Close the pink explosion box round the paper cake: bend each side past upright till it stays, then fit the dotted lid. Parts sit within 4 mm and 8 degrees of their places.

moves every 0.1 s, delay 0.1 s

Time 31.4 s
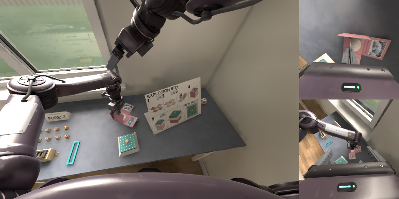C550 R478543334438573528542500591110e575480256 L447658351492598484543518589005e420556307 E500550

L506516508501519499504
L505513505501520499504
L503508501501521499504
L502504498501521499504
L503502497501520498500
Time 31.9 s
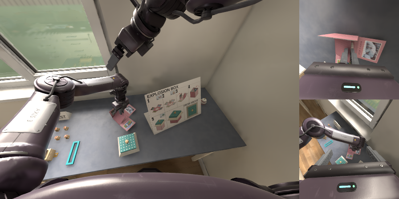C550 R478543334438573528542500591110e575480256 L450663354486598487571519568008e426557308 E500550

L503501496501520499500
L503501496501520499500
L503501496501520499500
L503501496500520499500
L502501496500520499500
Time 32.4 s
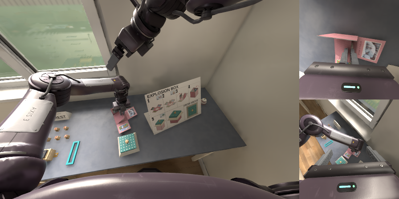C550 R478543334438573528542500591110e575480256 L451663352483598493591518538008e425554308 E500550

L502501495500520499500
L502501495500520499500
L502500495500520499500
L501500495500519499500
L500500495500519499500
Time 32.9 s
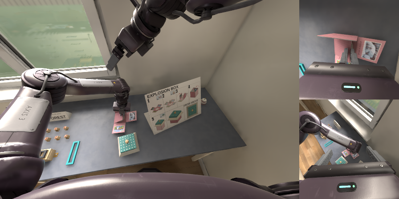C550 R478543334438573528542500591110e575480256 L451663350482598500598518501008e422550307 E500550

L500501495500519499500e493498499
L500501495500519499500e489506496
L500500495500519499500e486511495
L500502495500516500500e489511495
L502504496500512500500e496509498
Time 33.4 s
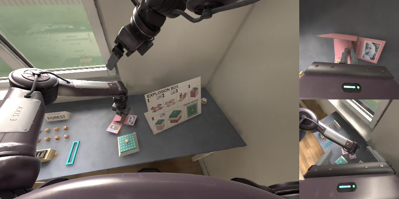C550 R478542334438573528542500591110e575479256 L451663348483598506593518467008e416552305 E500550

L502504497499506499500e500506500
L502502498499502499504e502502501
hold
hold
hold
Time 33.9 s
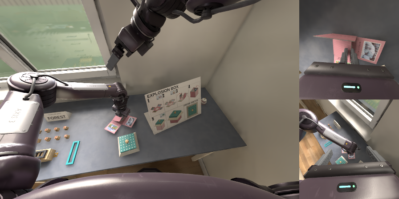C550 R478542334438573528542500591110e575480256 L451664348483598507590518460009e416552305 E500550

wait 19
L500500499
hold
hold
hold
hold
hold
hold
hold
hold
hold
L496490501499500498500
L490480503498500496500
L483477506498500495500
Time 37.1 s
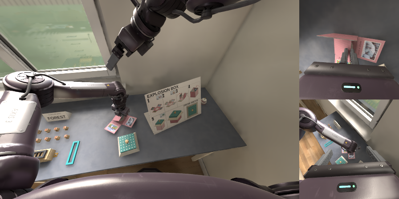C550 R478542334438573528542500591110e575480256 L449660348486599506590515459006e413550303 E500550

L478478508498500495515
L475482511498500495500
L475488511498500494500
L479493509497500492500
L484496506496500491500
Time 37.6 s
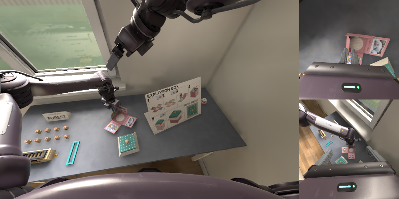C550 R478542334438573528542500591110e575480256 L437652354498600501591502459021e404546298 E500550

L492498503497500494500
L498498500
L502492498
L502485497500499500500
L503487492501493497500
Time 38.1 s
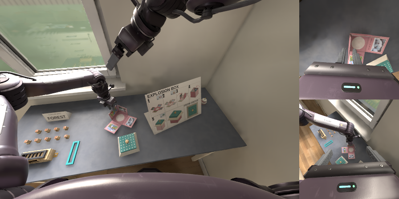C550 R478542334438573528542500591110e575480256 L435649355504600499591496459021e402546296 E500550

L503493486503486494500
L503497482503484492500
L504497482503484492500
L504497483503483492500
L504497483503483492497
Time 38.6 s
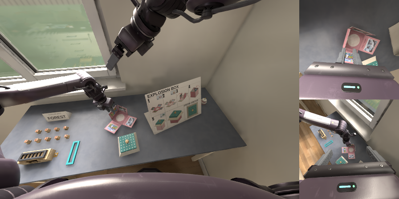C550 R478542334438573528542500591110e575480256 L437647347517598507598484487021e389548284 E500550

L504497483503484492500
L504497483503484492500
L503497484503484492500
L502499484503484492500
L502500485504484492500
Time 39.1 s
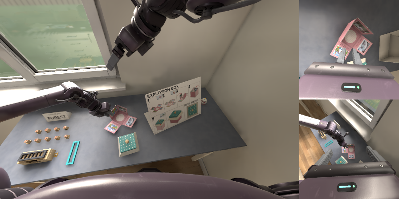C550 R478542334438573528542500591110e575480256 L438646338527594520594469516021e379551268 E500550

L501501485504484492500
L501503486503484492500
L500505486503484492500
L499506485503484492500
L498508484503484492500
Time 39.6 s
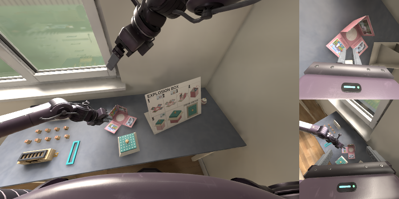C550 R478542334438573528542500591110e575480256 L437648331533588535579454541018e374554253 E500550

L496510485504484492500
L495512486504484492500
L495513487503484492500
L495514487503484492500
L494515487504484492500
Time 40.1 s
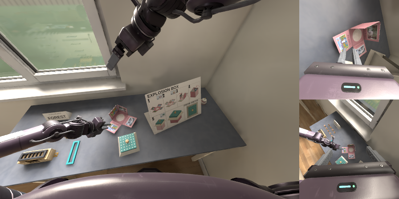C550 R478542334438573528542500591110e575480257 L434656323532579552552439560018e372554242 E500550

L494515487504484492500
L494514487503484492500
L495512489503486493500
L497507493502491496500
L500502497
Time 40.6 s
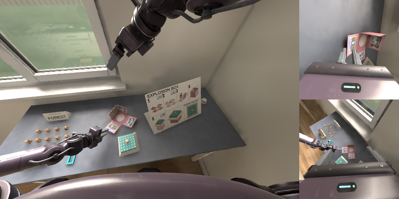C550 R478542334438573528542500591110e575480257 L431663318528573562530432567018e372556242 E500550

hold
hold
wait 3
L501499500
hold
hold
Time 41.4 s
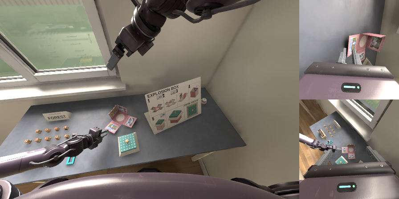C550 R478542334438573528542500591110e575480257 L431663318528573562530432567018e372556242 E500550

hold
L503506504
L505512509500501500500
L506513511
L506510510
L505506507
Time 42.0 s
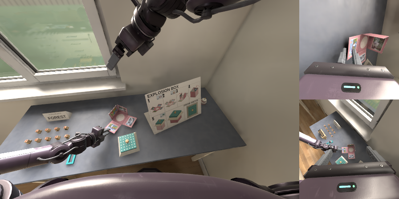C550 R478542334438573528542500591110e575480257 L433668322528573562530432567018e374560250 E500550

L504503505
hold
L501500501
hold
L501500501500500500495
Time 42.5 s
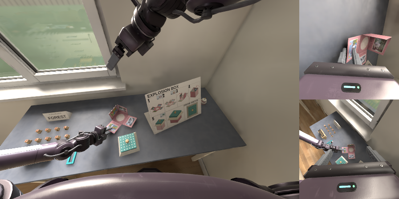C550 R478542334438573528542500591110e575480257 L434669324528573562530432567018e374561252 E500550

hold
L501500501501500500500
hold
L501500499500500500496
hold
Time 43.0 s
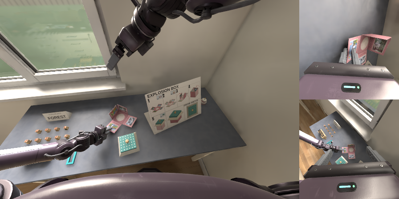C550 R478543334438573528542500591110e575480257 L434669325528573562530432567010e374561252 E500550

L501498498500500500497
hold
hold
L501498499496500502497
L502494500491500504500
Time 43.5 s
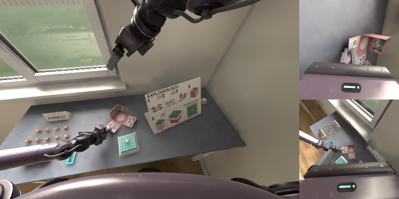C550 R478542334438573528542500591110e575480257 L434669325528573562530432567009e374560251 E500550

L502490502487500506500
L503488503485500506500
L504486506484501507500
L505484508483501508500
L506484511483500508500
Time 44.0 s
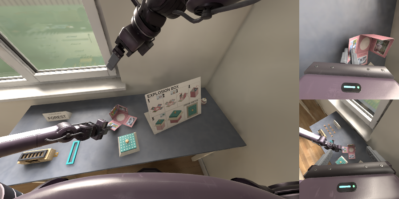C550 R478542334438573528542500591110e575480257 L435663327520588542537453580007e375557258 E500550

L506484513483500508500
L507486515483500508497
L508488517483499509504
L509491518483499509500
L509493518483500508500
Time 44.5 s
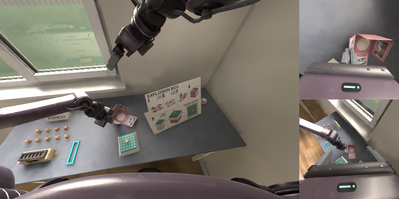C550 R478542334438573528542500591110e575480256 L439656335506599513541486590004e388556282 E500550

L509498516484500508504e544495546
L509501516485500507500e549494544
L510503517491500505504e542496533
L510506519498500502500e529500519
L510509520502500500500
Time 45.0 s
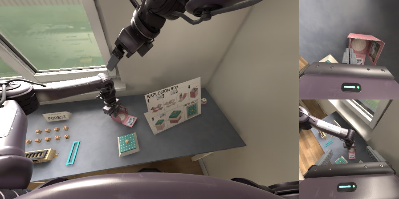C550 R478543334438573528542500591110e575480256 L443655345495599489541512590002e408553300 E500550

L510512519503502499504
L510514517503509499504
L509515513502516499504
L507512507502519499504
L505508502502520499504
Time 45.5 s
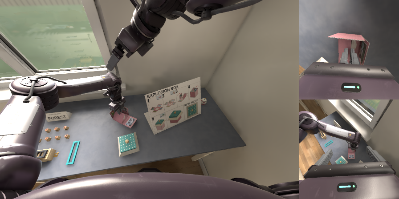C550 R478543334438573528542500591110e575480256 L448661354494599491555511583009e417556305 E500550

L503504499502520499504
L502501497501520499500
L502500496501520499504
L503500497501520499500
L503501497500520499500
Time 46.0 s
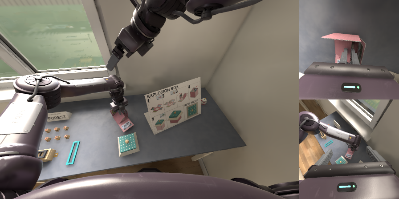C550 R478543334438573528542500591110e575480256 L450662353492600495582509557010e417554305 E500550

L503501496500520499500
L502500496501520499500
L501500496501520499500
L501500496500520499500
L502500496500520500500
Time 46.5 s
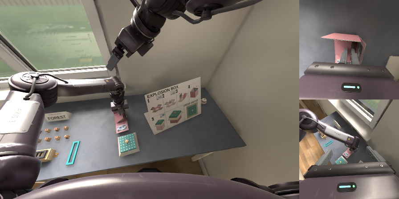C550 R478543334438573528542500591110e575480256 L450662351491600498597509524010e416552305 E500550

L502500496500520500500
L502500496500520499500
L500500496500519499500
L500500495500520499500
L500500495500520499500
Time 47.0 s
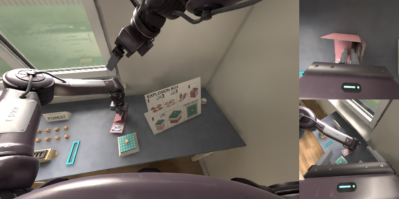C550 R478543334438573528542500591110e575480256 L450662350491600501599509487010e415549305 E500550

L501501496500519499500
L502504495500516500500e499503500
L504507495500512499500
L504507496
L502503498499502499504
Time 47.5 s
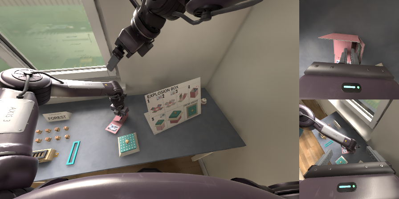C550 R478543334438573528542500591110e575480256 L451665348492600504591509460011e414550304 E500550

L501501499
hold
hold
hold
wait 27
L496491501
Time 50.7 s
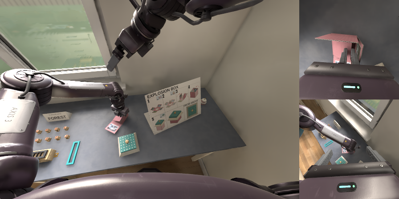C550 R478543334438573528542500591110e575480256 L451665348492600504591509459011e415550304 E500550

L490481503499500498500
L483478506
L479479508499500498514
L476483510499499498500e487496492
L475488511499500497500
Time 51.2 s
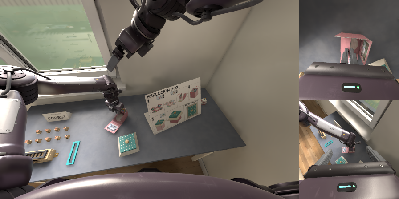C550 R478543334438573528542500591110e575480256 L442654352495600502591505459008e408544300 E500550

L479493509498500495500
L485496507497500493500
L493498503498500495500e495506498
L498497500e500506500
L501492498e500501500
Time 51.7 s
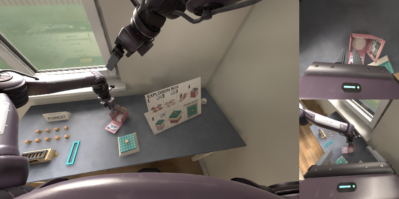C550 R478543334438573528542500591110e575480256 L435653355504600499591496459022e404546297 E500550

L502486497500499500500e497500498
L503487492501493497500e488500491
L503494485502487494500e478502483
L503496482503484492500e476504479
L504497482503483492497
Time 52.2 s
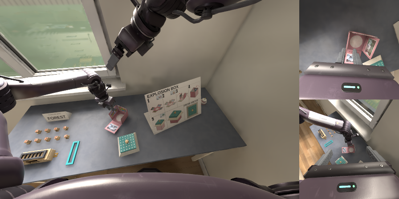C550 R478543334438573528542500591110e575480256 L435648350511599503596490474022e394546290 E500550

L504497483503483492500
L504497483503484492500
L505496483503484492500
L504497483503484492500
L503498484504484492500
